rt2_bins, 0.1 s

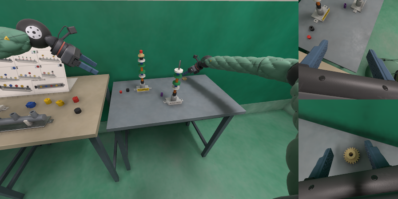R 1019 -510 67, 61 36 -71, 50 -86 -1, 64. L 688 145 316, 16 -69 -71, -97 -23 0, 80. Camera 147 -16 545, 76 -14 -64, -18 -98 0

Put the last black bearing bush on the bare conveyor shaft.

0 128 128 128 128 128 128 106 128 128 128 128 128 128 70
